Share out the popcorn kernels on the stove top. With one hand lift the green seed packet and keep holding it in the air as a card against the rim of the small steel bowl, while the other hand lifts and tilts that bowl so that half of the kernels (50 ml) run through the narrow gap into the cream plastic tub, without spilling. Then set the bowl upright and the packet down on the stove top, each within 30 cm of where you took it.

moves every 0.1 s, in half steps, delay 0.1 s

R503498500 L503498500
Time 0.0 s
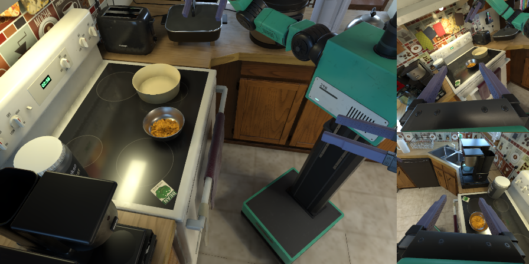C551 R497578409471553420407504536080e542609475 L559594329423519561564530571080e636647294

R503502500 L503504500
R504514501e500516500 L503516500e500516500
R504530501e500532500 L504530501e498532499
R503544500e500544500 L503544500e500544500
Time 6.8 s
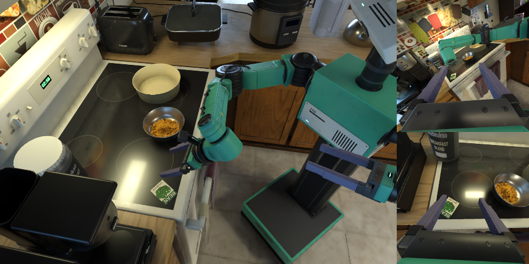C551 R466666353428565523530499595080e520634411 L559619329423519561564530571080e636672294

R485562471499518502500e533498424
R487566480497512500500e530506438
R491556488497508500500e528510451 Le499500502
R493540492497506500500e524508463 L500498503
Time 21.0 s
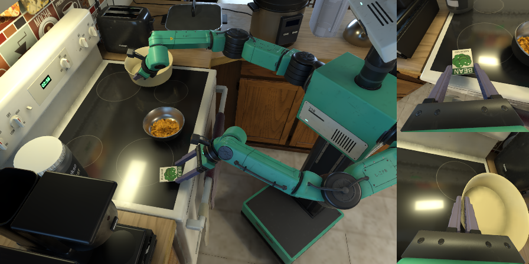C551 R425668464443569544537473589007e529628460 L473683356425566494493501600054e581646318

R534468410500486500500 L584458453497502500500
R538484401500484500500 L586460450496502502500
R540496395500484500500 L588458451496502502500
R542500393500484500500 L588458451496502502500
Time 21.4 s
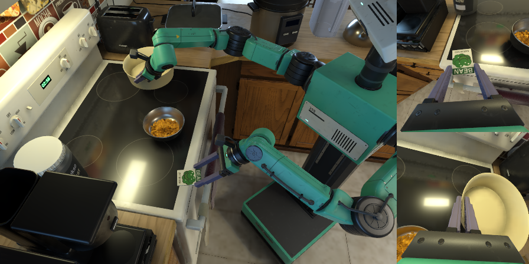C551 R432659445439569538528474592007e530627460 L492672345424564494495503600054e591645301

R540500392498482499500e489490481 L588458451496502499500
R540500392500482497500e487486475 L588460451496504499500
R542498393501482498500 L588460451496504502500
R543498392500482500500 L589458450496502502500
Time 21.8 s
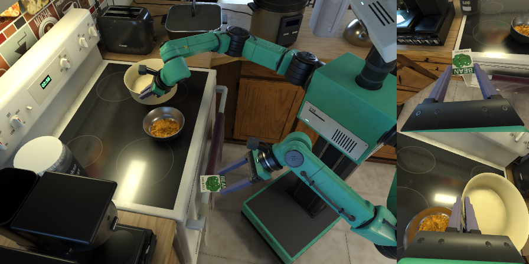C551 R439659425435569531517474595007e528626457 L508665337423563494496506600054e607642289

R542498393498484499500 L588458451497502500500
R540500395498484499500 L585460455497502500500
R540498395500482500500 L579464457496502502500
R542498393500482500500 L561472466497502500500
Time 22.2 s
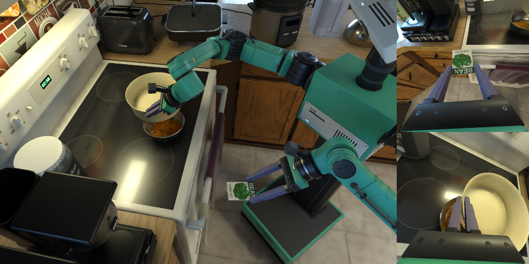C551 R448659399432570521504475597007e524624449 L529655325421562494499508600054e626639281

R542498393500482500500 L541480479497502500500
R540498395500482500500 L519488489
R539498396500482500500e490488437 L505496496
R539500396497484500500e492490431
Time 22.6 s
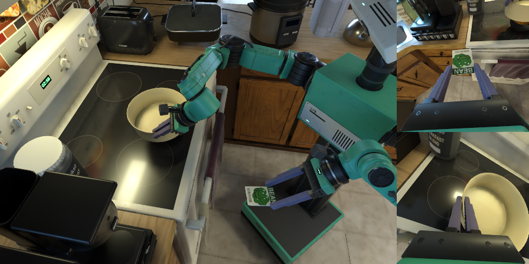C551 R457659375430570512491474596007e520623437 L538651320421561493500511599054e638637280

R540498395497484500500e496492429
R542504396500482500500
R540514402500482500500
R535532416499486502500
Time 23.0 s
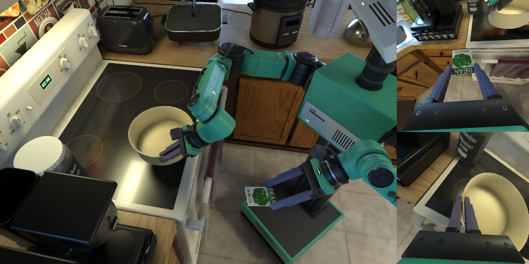C551 R464659355429570504481475595007e519621422 L538651320421561493500511599054e639637280

R527548432499488502500
R516560459
R508564483500496500500
R502558497
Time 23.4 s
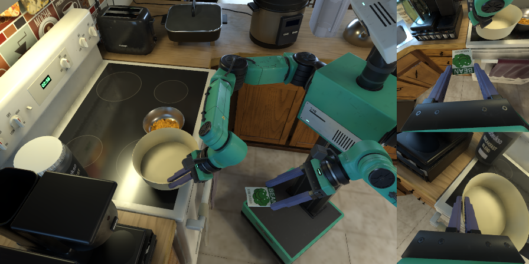C551 R471670337429570497472475593007e520625411 L538651319421561493500510599054e639637280

R503548502
R503530502
R502514501500500500529
hold
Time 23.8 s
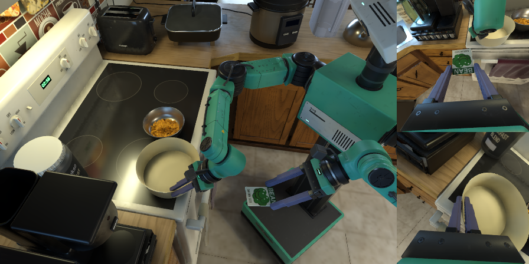C551 R471680336429570496471475592007e520629410 L538651320421561493500511599054e639637280

R502500504
hold
hold
hold
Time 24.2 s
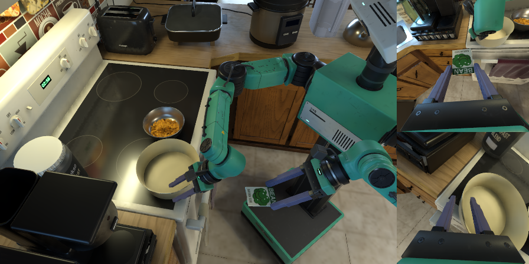C551 R471681336429570496471476592036e520629410 L538651320421561493500510599054e639637280

R502498501 L502498501
hold
R500498503 L500498503
hold
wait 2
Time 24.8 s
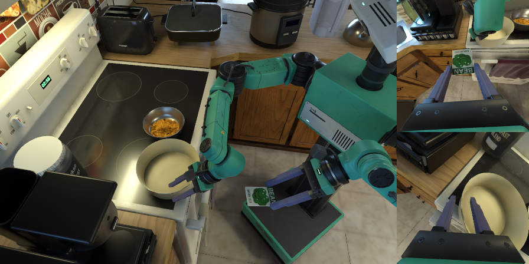C551 R471681336429570496471475592036e520629410 L538651320421561493500510599054e638637280

R508490503
R515478504
R524464505 L502498501
R525452514498498499500
R514450531495494496500
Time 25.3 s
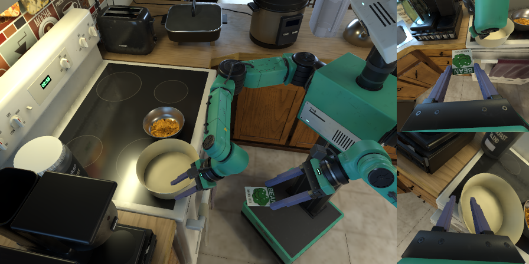C551 R474677337429570496471476592036e520628411 L538651320421561493500510599054e638637280

R498458552494492495500
R480474575490488493500
R469486592489484489500
R466496600487482487500
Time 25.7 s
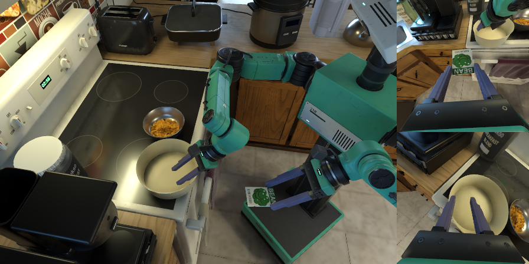C551 R474669347432572488464481591036e519625427 L538651319421561494500510599054e638637280

R466500600485482486500
R468500601487482487500
R468498601486482489500
R469500600487482487500
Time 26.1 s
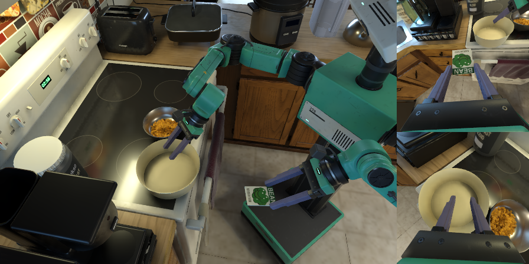C551 R466668368442576472451494587036e525629453 L538651320421561493500510599054e638637280

R467500598487482487500
R467498598487482487500
R466498600486482489500
R469498600486482489500
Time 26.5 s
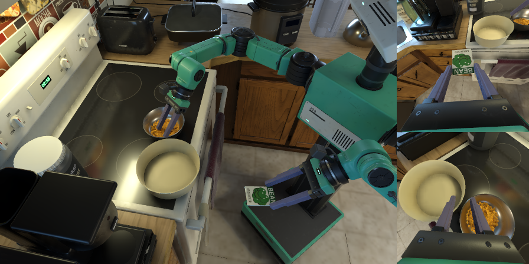C551 R459668390454578457440508579036e535632468 L538651320421561493500511599054e638637280

R469498600486482489500
R470498598486482489500
R471500594486482489500
R475510582489484491500
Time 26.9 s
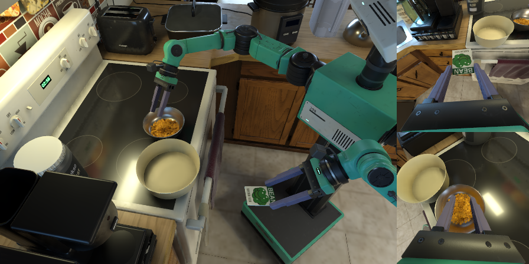C551 R451668412467576443431522569036e538633471 L538651320421561493500511599054e638637280

R480520568490488493500
R487522546495492494500
R495520526500496497500
R500510510500498500500
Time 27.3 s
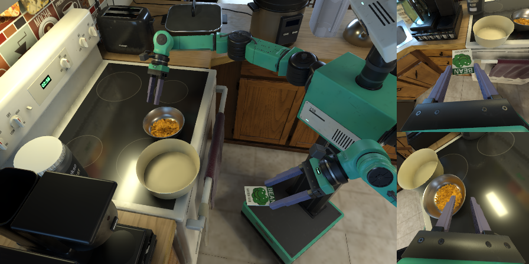C551 R446672427478572435427532560036e532635464 L538651320421561493500511599054e638637280

hold
R503498500
hold
R502500497
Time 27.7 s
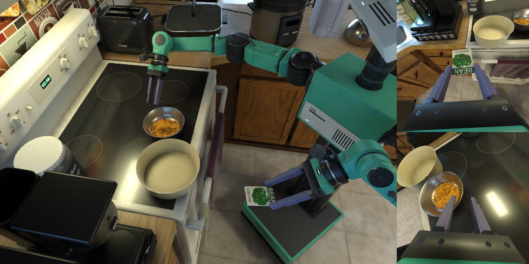C551 R446674429479572434426532559036e531636463 L538651320421561493500511599054e638637280

R502504494
R500508490
R497516480
R496522472
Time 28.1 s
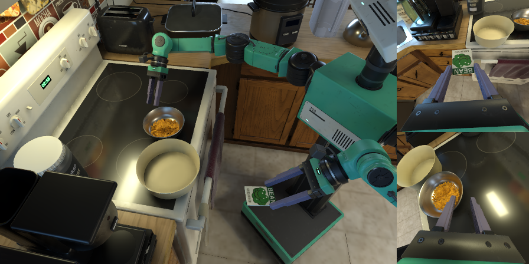C551 R446675428479572434426532559036e531636463 L538651320421561493500511599054e638637280

R496526469
R495524471
R497518478
R498510486
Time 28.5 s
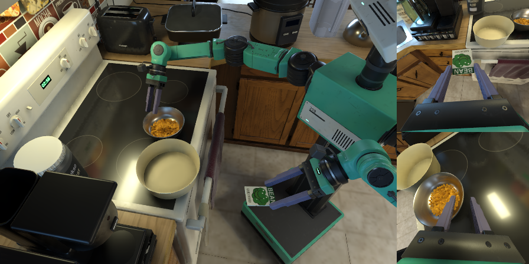C551 R444681421479572434426532559036e529638461 L538651320421561493500511599054e638637280

R500504493
hold
hold
R504498501500500500464
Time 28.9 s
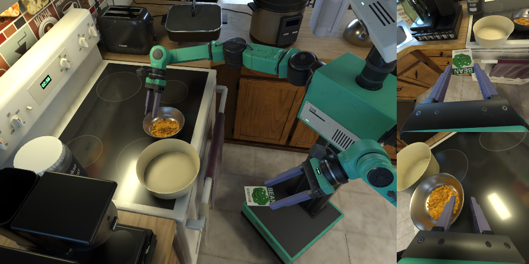C551 R443683420479572434426532559036e529639460 L538651320421561493500511599054e638637280

hold
hold
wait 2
R504496498
hold
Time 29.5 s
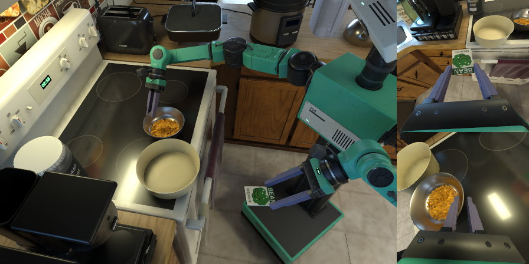C551 R443683420479572434426532559007e529639460 L538651320421561493500511599054e638637280

hold
hold
hold
hold
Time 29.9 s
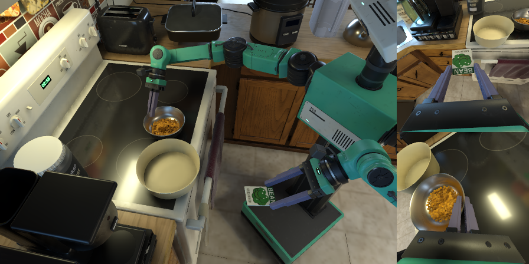C551 R443682420479573434426532559006e529639460 L538651320421561493500511599054e638637280

hold
R502498497
hold
R504498498
hold
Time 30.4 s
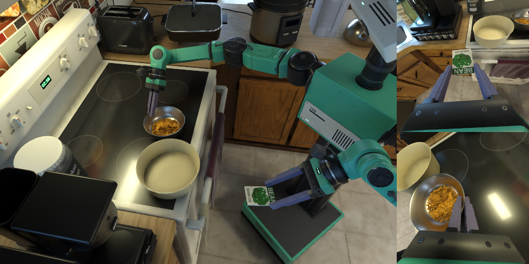C551 R444682419479573435426532559006e529639460 L538651320421561493500511599054e638637280

hold
L495498504496504502500
L487498507491508505500
L473496515484512511500
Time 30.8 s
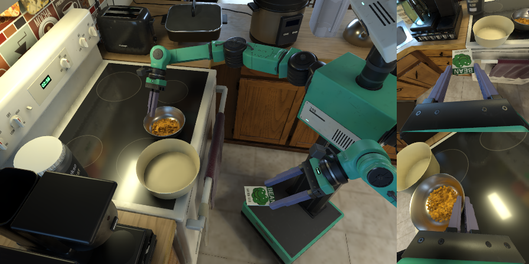C551 R444682419479573434426532559006e529639460 L537651320421561493501512599054e638637280

L464496520477518513500
L459496524475520516500
L456496524474520518500
L457496523474520518500
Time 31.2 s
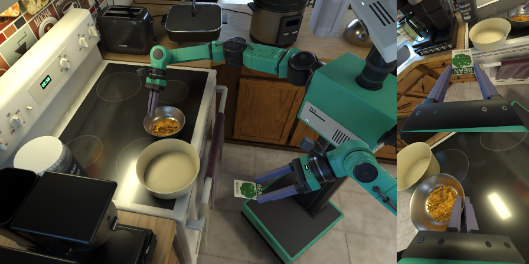C551 R444682419479573434426532559006e529639460 L529651324415552495511527596054e632639281

R501496498 L459496524472522516500
R501484498 L458496525472522516500
R502468497 L458496525474522518500
R504444495 L459496524474522518500
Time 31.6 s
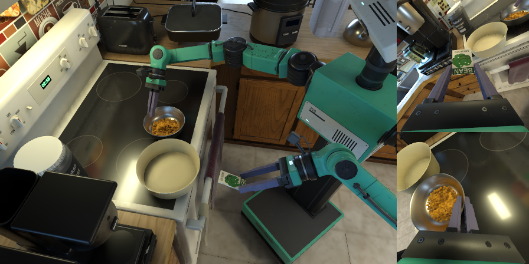C551 R443682419479573435426532560006e529638460 L519650329409541499521548585054e626641282

R505426491499500502500 L460496525474520518500
R500422477499500504500 L462496526472520516500
R495428461498498506500 L459496527472522516500
R488440443497498510500 L458496525474522518500
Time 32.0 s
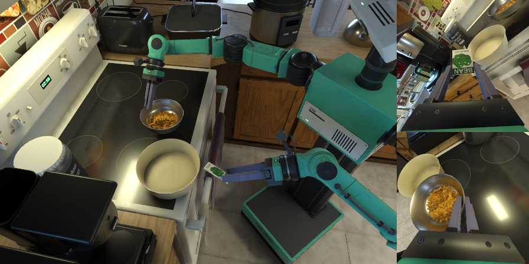C551 R443668417477572435426530560006e529635459 L510650335405530506526567570054e620643283

R482450431497498513500 L459496524475522516500e473494509
R483460421496496515500 L460496525473522515500e470486510
R483470417495496516500 L462496526472520516500e469488511
R481476413495496516500 L462496526474520518500
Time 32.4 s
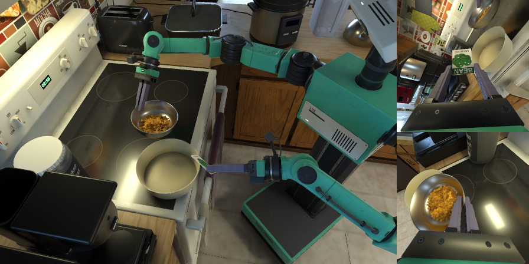C551 R439658403472569433422524558007e525632454 L500650341404522517527582551054e614642285

R481478413495496516500 L461496528474522518500
R481478413497496518500 L460498525472522516500
R481478413497494518500 L460496525472522516500
R481478413497494518500 L462496526475522516500
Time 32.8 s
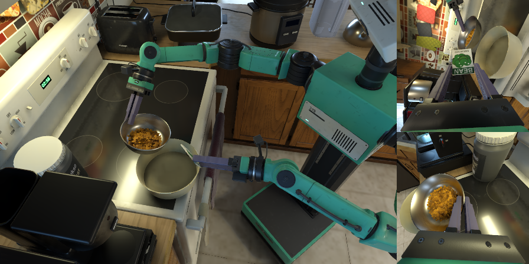C551 R433654384465564431418515555007e522632447 L490650347405514528522593528054e607638288

R483480417497496518500 L464496528475520516500
R490482431496498522500 L462496526472520516500
R498482453493498525500 L462496526472520516500
R507486480492498530500 L464498528473520515500
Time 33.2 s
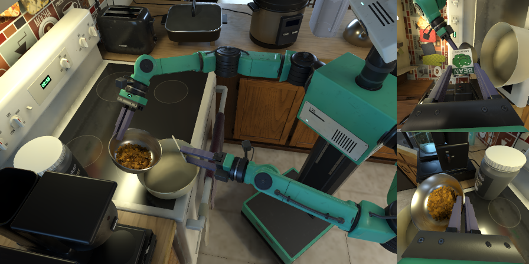C551 R429650366459557429415504552007e519632437 L481650353409510541513599506054e598630294

R515486497493498532500 L465498529473520515500
R522486504493498535500 L465498526473520515500
R525486504493498535500 L463502522476518515500e456486564
R526484502492498534500 L465508513483512509500e460498562
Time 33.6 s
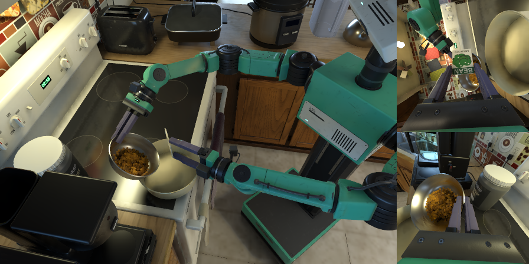C551 R430648363448544427416488552007e522636447 L473650358415509551502599487054e588622305

R526480502492498534500 L468512503491506505500e465510556
R528478504494498534500 L470518497495502504500
R528478504494498531500 L472520494
R523482503495498524500 L479518494
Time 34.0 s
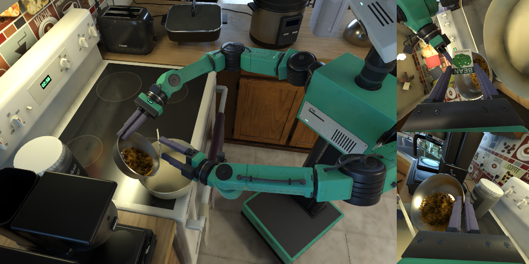C551 R435644364439522424422466553007e527640456 L463653360419510558494597476054e581623317

R516488502497500518500 L487512497
R510492500 L494506498
L502500497
hold
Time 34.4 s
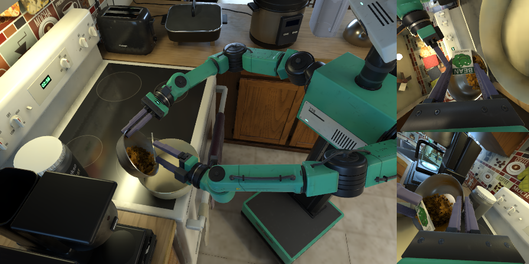C551 R438642365436512424428457554007e530644460 L459656360419510558494597476054e578628323

hold
hold
hold
hold
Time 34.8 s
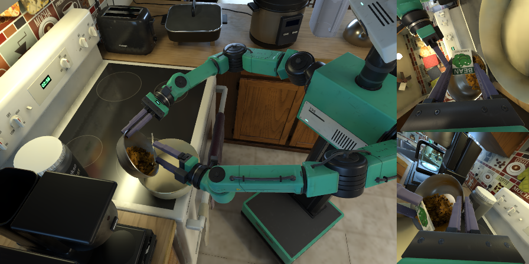C551 R438642365436512424427458554006e530644459 L459656360419510557495597476054e578627322

R506496502 L507496498
hold
hold
hold
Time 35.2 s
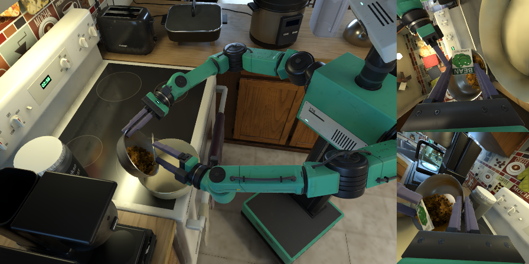C551 R438642365436512424427458554006e530644460 L459656359419510557495597476054e578627322

hold
R517488498495500514500 L503498502
R528480499492498527500
R533480503494500531500 L503496500500498500500
R532478507493500532500 L503496500
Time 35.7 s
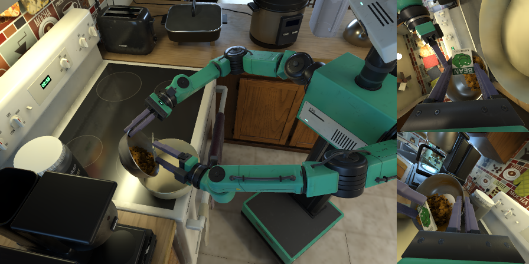C551 R441641365436504423431452554007e532649460 L459656360419510557495597476054e578627322

R534482506493500532500
R532486507492500530500
R532486507492500530500
R531486506492500530500
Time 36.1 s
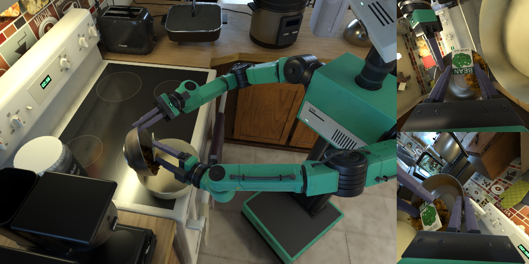C551 R447637366437486424444440557007e539667456 L459656360418510557495597476054e578627323

R529490505493500525500
R529492502495500524500
R524492501495500519500
R519494502496500515500
